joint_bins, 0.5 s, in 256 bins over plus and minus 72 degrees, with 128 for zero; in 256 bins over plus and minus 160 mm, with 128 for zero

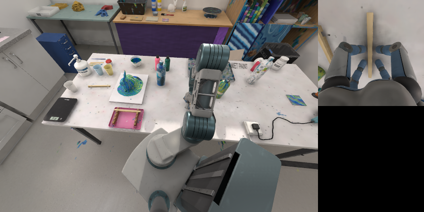R joints 114 -56 33 124 8 22 -57, 121 -452 21, -10 -9 -99, 99 -8 -10, 43, tips 0 -31 157, 30 0 157, 0 31 157, -32 0 157. Torso joints 576. Base. Head -50 56. Camera -15 109 776, 36 -43 -83, -77 -64 0

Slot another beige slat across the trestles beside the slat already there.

128 129 128 128 128 129 128 40 128 134 128 123 128 128 128 123 128 134 128 128 128 128 128 128 128 128
